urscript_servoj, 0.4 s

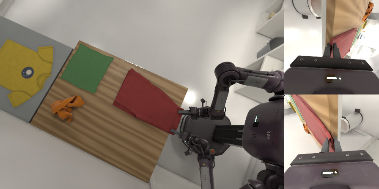R joints 97 -6 -143 113 -49 -68 116, 448 -7 860, 81 20 -55, -57 8 -82, 16. L joints 74 49 -136 121 39 -56 -12, 465 130 861, 81 -16 -57, 57 -7 82, 8. Torso joints 753. Base. Camera 679 170 2011, 5 -19 -98, -95 -30 0
servoj([1.6886, -0.0960, -2.4908, 1.9738, -0.8626, -1.1941, 2.0319]) # right
rq_move(219) # right
servoj([1.2883, 0.8566, -2.3673, 2.1048, 0.6885, -0.9783, -0.2090]) # left
rq_move(236) # left
set_torso([0.753])
set_base([0.000, 0.000, 0.0000])

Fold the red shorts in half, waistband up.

servoj([1.6874, -0.0962, -2.4910, 1.9733, -0.8627, -1.1934, 2.0311]) # right
rq_move(237) # right
servoj([1.2881, 0.8584, -2.3676, 2.1056, 0.6844, -0.9778, -0.2069]) # left
set_base([0.000, 0.000, 0.0001])
